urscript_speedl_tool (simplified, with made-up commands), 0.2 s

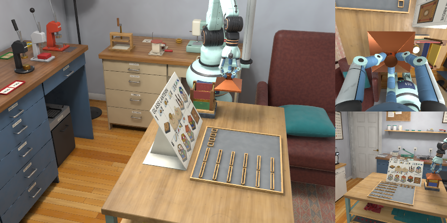R 308 685 1651, -3 99 -14, -75 7 66, 24, tips 0 -21 146, 17 10 146, -17 10 146. Base. Camera 1780, 0 48 88, 100 0 0

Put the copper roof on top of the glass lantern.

speedl(in_tool([0.045, 0.230, -0.001, 0.11, 0.09, 0.00]), a=5)
rq_move(238)
set_thumb([0.000, 0.000, 0.000])
set_index([0.006, -0.001, 0.000])
set_middle([-0.004, -0.001, 0.005])
set_base([0.000, 0.000, 0.00])
